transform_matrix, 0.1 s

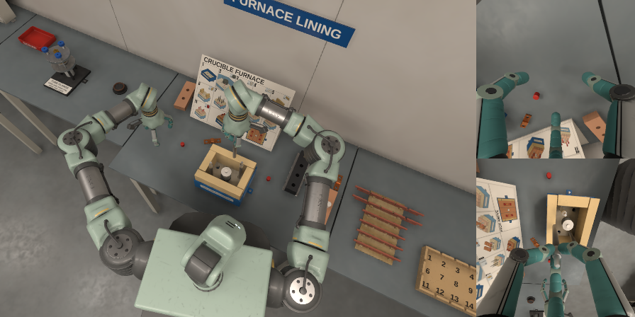R 498 20 1056, -1 0 -100, -76 64 1, 7, tips 0 -10 145, 11 6 146, -10 6 146. L 564 358 881, 1 0 -100, 25 97 0, 94, tips 0 55 147, 48 -28 147, -48 -27 147. Base. Camera -28 -37 1953, 45 3 -89, 19 -98 6
right matrix: -0.645 -0.764 -0.009 0.498 -0.764 0.645 0.002 0.020 0.004 0.008 -1.000 1.056; gripper: 0.007; thumb: 0.000 -0.010 0.145; index: 0.011 0.006 0.146; middle: -0.010 0.006 0.146
left matrix: -0.968 0.250 0.006 0.564 0.250 0.968 -0.001 0.358 -0.006 0.000 -1.000 0.881; gripper: 0.094; thumb: 0.000 0.055 0.147; index: 0.048 -0.028 0.147; middle: -0.048 -0.027 0.147
base: 0.000 0.000 0.000

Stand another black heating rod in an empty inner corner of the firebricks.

right matrix: -0.532 -0.847 -0.008 0.484 -0.847 0.532 0.008 0.071 -0.002 0.011 -1.000 1.023; gripper: 0.020; thumb: 0.000 0.013 0.130; index: -0.019 -0.009 0.122; middle: 0.019 -0.012 0.121
left matrix: -0.968 0.250 0.006 0.564 0.250 0.968 0.000 0.358 -0.006 0.001 -1.000 0.881; gripper: 0.095; index: 0.048 -0.028 0.146
